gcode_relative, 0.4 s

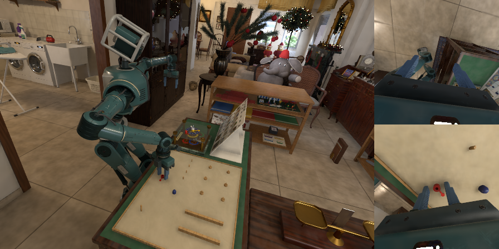R 272 -427 24, 1 0 -100, 71 -71 1, 38. L 299 360 240, 0 0 -100, 92 -38 0, 86. Base. Camera 281 -1164 714, 10 88 -47, 99 -7 9

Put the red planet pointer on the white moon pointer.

T1 G91 G1 X0.8 Y0.1 Z-1.0 A0.0 B0.0 C0.0 S0.0
